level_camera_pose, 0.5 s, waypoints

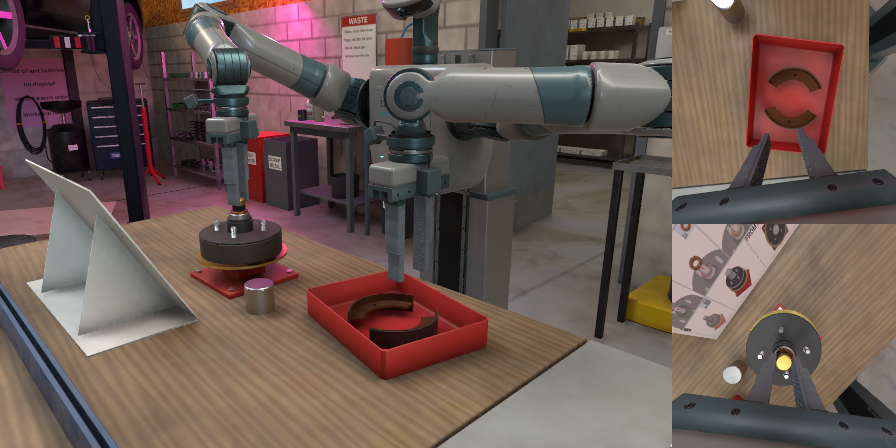R -209 258 1101, 0 100 0, 33 0 94, 27. L 104 300 783, 0 100 0, 73 0 68, 47. Camera 437, -1 28 96, 100 2 0
R448564525500600500533500594027 L526575446500600500573500568047

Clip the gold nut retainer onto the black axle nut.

R448564525500600500533500594075
